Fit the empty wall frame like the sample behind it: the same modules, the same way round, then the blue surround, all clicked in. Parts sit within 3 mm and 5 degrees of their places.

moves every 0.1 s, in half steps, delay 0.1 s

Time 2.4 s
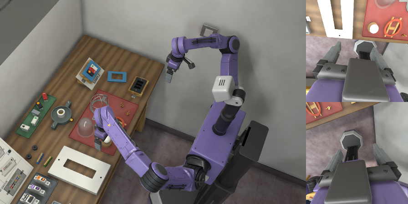C555 R567828523500600500544500590094e639799558 L487853434500600500544500590094e540797369

hold
B504500505
B515500517
B530501535
L493504500 B544502551
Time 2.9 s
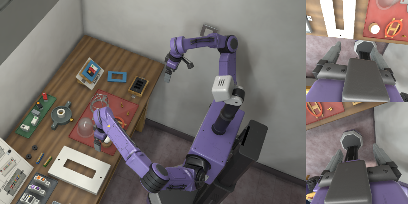C555 R563827522499600500542500591094e635799559 L485852432499600500542500591094e539797369

R486504500 L489508498 B555503563
R489502498 B562504570
B565504574
B563504571
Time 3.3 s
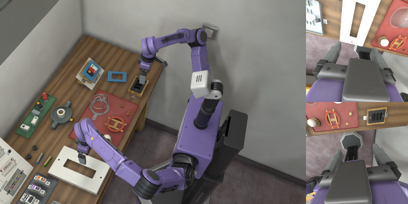C555 R526828516500600500525500597094e596799565 L467853413500600500525500597094e533797362

B556503564
B546503554
B533502538
B518501520
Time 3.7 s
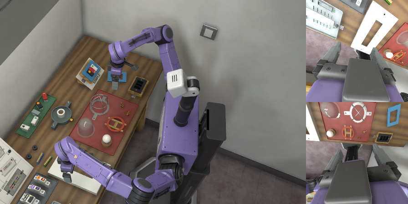C555 R493828505500600500507500600094e552799564 L453854393500600500508500600094e528797353

L507494503 B506501502
R510498505 L506494506 B500501491
R508498505 B499501482
B499501474
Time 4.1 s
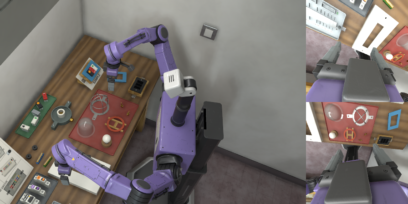C555 R491828504500600500506500600094e544799564 L452853392500600500507500600094e526797352

R497502502 L497502502 B500501465
B500501456
L500498504 B501501448
B500501441
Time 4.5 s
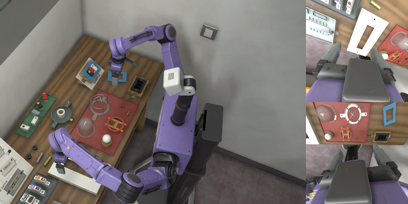C555 R497828514500600500518500598094e555799567 L446853407500600500518500598094e517797358

B500501435
R500500500 B500501429
R503498501 L501500502 B501501424
B500501419
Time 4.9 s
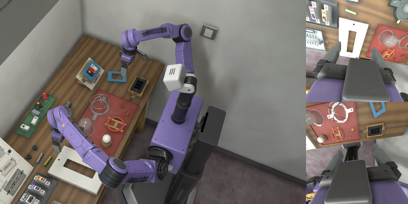C555 R511828529500600500535500593094e576799570 L440853434500600500536500593094e501797372

B500501415
B500501414
B501501412
B501501411
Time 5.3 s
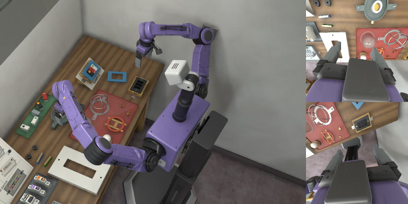C555 R532828544500600500557500582094e604799569 L440853469500600500557500582094e485797393

B501501411
B501501412
B501501414
B501501418
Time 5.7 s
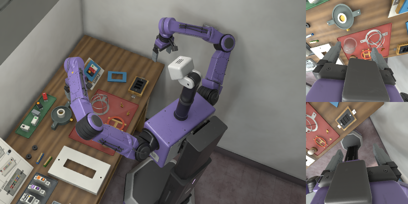C555 R556828554500600500575500566094e632799560 L448853504500600500575500566094e473797420

B500501422
B500501427
B501501433
B501501440
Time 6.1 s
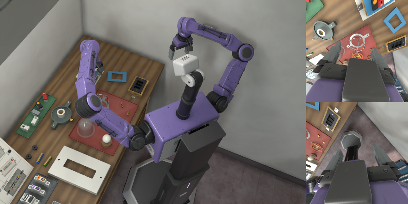C555 R579828558500600500588500548094e655799547 L463853532500600500588500548094e469797445

B501501446
R497500499 L497500499 B501501453
B501501461
B501501469
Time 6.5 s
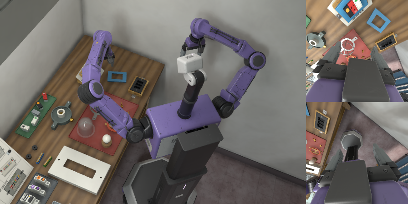C555 R594828557500600500594500535094e669799535 L476853548500600500594500535094e470797463

L498500497 B501501479
B501501489
R497500499
R497500499
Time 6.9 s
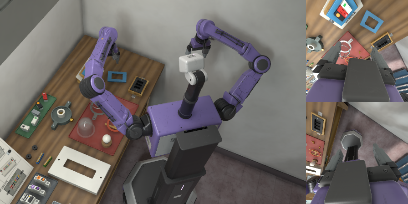C555 R600828557500600500596500530094e674799529 L481853554500600500596500529094e470797471

L499500498
hold
hold
L480504491 B500500500
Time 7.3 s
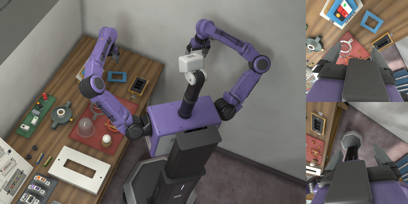C555 R600828557500600500596500530094e674799529 L481853554500600500596500530094e470797471

L459508481500498500500
L427516468500488500500
L401522457500474500489e464526454
L375526447500450500500e462528444
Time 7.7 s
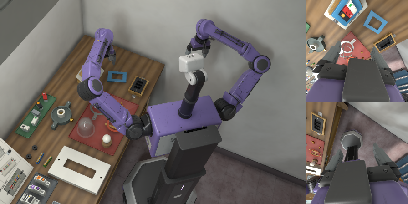C555 R600828557500600500596500530094e674799529 L474855551500600500595500532094e468798468

L361530440500430500490e463528443
L353532435500416500500e470526443
L351532434500408500489e475524450
L351532434498406501500e480524458
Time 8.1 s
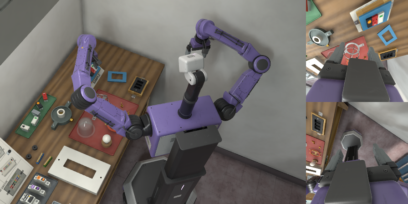C555 R600828557500600500596500530094e674799529 L453859542501600500577499564062e462802459

L350532433498404501500e482522469
L350534433498404501500e486520478
L348534434498404501500e487520487
L348538434499404503500e487520499
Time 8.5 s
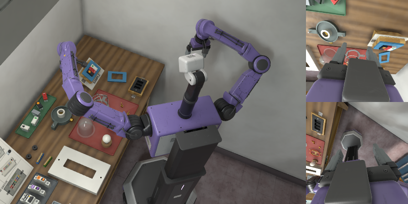C555 R600828557500600500596500530094e674799529 L430864532501600500536500593062e459806453

L352548436499404503500e485524510
L368572442499406503500e482532516
L390596452499410503500
L422612467499428503500
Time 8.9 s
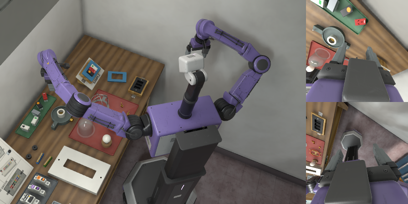C555 R600828557500600500596500530094e674799529 L407873522501600500485500599062e457810454

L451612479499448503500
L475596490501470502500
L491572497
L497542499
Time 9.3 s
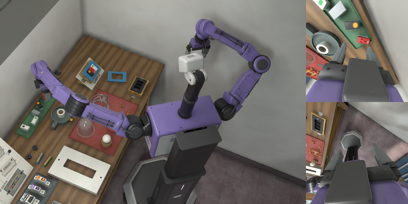C555 R599828557500600500596500530094e674799529 L399890518500600500458500591062e454816457

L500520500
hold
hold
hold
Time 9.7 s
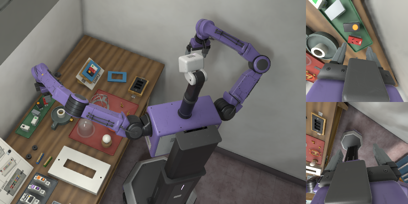C555 R600828557500600500596500530094e674799529 L399893518500600500457500590062e454817458

L496504493500504500500e495510492
L490510485500506500500
L487520480500510500500
L488530482500512500500
L492532488500510500500
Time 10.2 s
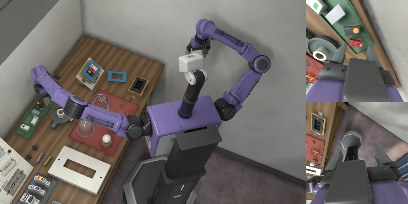C555 R600828557500600500596500530094e674799529 L398895516500600500460500592062e453819456

L497530495
L499518498
hold
hold
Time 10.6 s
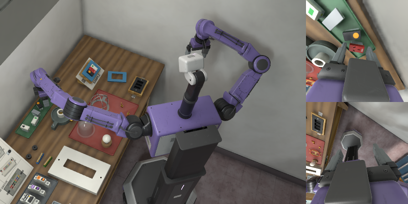C555 R599828557500600500596500530094e674799529 L397900515500600500463500593062e452821456

L500500500500500500460
L500500500500500500460
L500500500500500500460
L500500500500500500490
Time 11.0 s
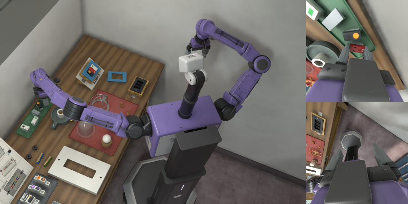C555 R600828557500600500596500530094e674799529 L397900515500600500464500593043e452821456

L500500500500500500490
L500500500500500500490
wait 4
L500478500
L500454500500502500500
L500418500500506500500
L503390501500512500500e512468490
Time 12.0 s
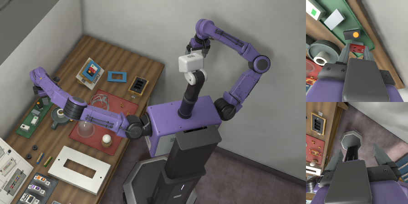C555 R599828557500600500596500530094e674799529 L397898515500600500464500593043e452820456

L514364503500526500500e516462487
L529354508500540500500e519456485
L561366518498554501500e522454479
L595390529497564499500e522458472
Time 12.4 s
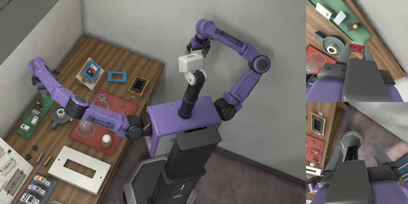C555 R599828557500600500596500530094e674799529 L399876516500600501477499597043e454814453

L628428539497570499500
L648460545499572498500
L657484549499572498500e503496472
L663496550501572497500e496508479
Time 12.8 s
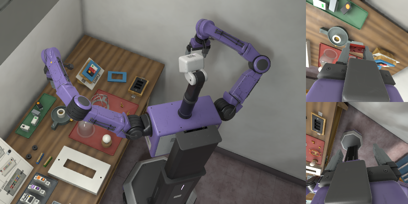C555 R600828557500600500596500530094e674799529 L418864522499600500514500599043e458808449

L663500550501572497500e496508493
L663500550502572499500e503496508
L663500550500572500500e508486523
L666500550500572500500e511480536
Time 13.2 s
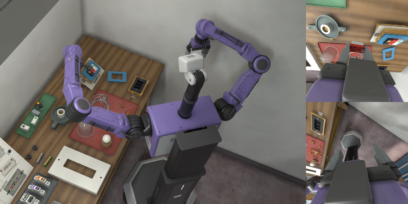C555 R599828557500600500596500530094e674799529 L443864530500600500550500587043e458808447

L666502550499572498500e516476547
L666502550501572497500e520472556
L665504549501572497500e525472565
L666502550501572497500e529470571
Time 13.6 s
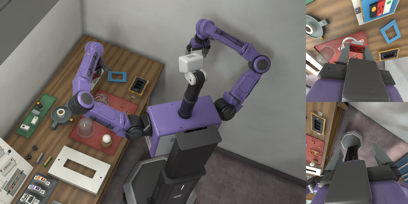C555 R600828557500600500596500530094e674799529 L465864537499600500576501565043e460804453

L666502550501574497500e536472579
L666502550501574497500e544474586
L667504549501574497500e548478590
L665506549501572497500e554482596
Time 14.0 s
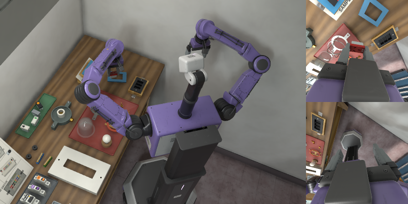C555 R600828557500600500596500530094e674799529 L490864544499600500595501531043e466799465

L663516547499572498500e558492601
L656534547499570498500e557504604
L635572539501566497500
L606606532501558497500
